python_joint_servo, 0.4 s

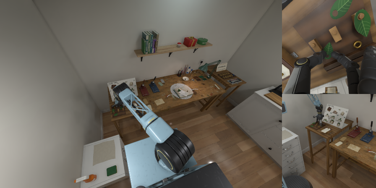R joints -20 89 -8 55 13 37 -47, 837 225 882, 1 -1 -100, 56 83 0, 13, tips 0 -20 176, 30 116 164, 0 17 178, -30 120 161. Torso joints 895. Base. Camera 15 180 2043, 63 -20 -75, -30 -95 0
arm.servo_j([-0.356, 1.549, -0.147, 0.965, 0.234, 0.639, -0.813])
arm.gripper.move(0.013)
arm.move_thumb(0.000, -0.020, 0.176)
arm.move_index(0.030, 0.116, 0.164)
arm.move_middle(0.000, 0.017, 0.178)
arm.move_ring(-0.030, 0.120, 0.161)
torso.move(0.895)
base.move(0.000, 0.000, 0.000)

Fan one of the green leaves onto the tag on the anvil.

arm.servo_j([-0.356, 1.503, -0.144, 1.014, 0.231, 0.633, -0.817])
arm.gripper.move(0.000)
arm.move_thumb(0.000, -0.017, 0.176)
arm.move_index(0.030, 0.120, 0.161)
arm.move_middle(0.000, 0.013, 0.177)
arm.move_ring(-0.030, 0.116, 0.164)
